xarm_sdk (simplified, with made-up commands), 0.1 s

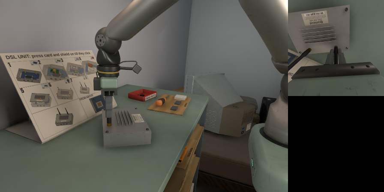R 568 164 94, 0 0 -100, -60 80 0, 14. Base. Camera 228 651 322, 39 -88 -28, -91 -42 4
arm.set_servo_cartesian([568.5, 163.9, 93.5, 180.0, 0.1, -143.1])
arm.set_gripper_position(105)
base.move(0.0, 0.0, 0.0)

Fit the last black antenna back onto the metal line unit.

arm.set_servo_cartesian([568.5, 163.9, 93.5, 180.0, 0.1, -140.6])
arm.set_gripper_position(190)
